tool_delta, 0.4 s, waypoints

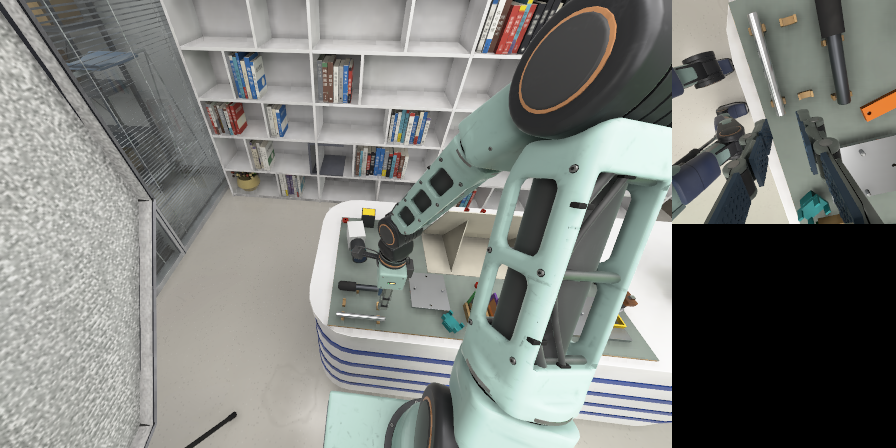R 130 648 348, 1 100 0, 11 0 99, 31. Base. Camera 787, 0 72 70, 100 0 0

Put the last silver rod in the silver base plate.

R580492543500501500500 B500500500
